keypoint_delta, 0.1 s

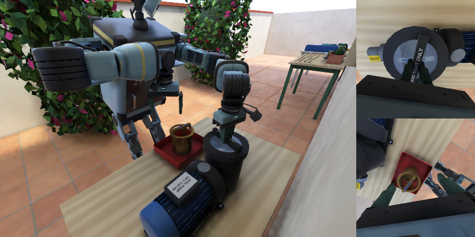R -58 311 605, 1 100 0, -99 1 11, 110. L 170 368 474, -1 100 0, -88 0 -48, 18. Base. Camera 592, -1 50 86, 100 3 0

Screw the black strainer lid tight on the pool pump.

R500500501 L499500502514500515488500481 B500500500
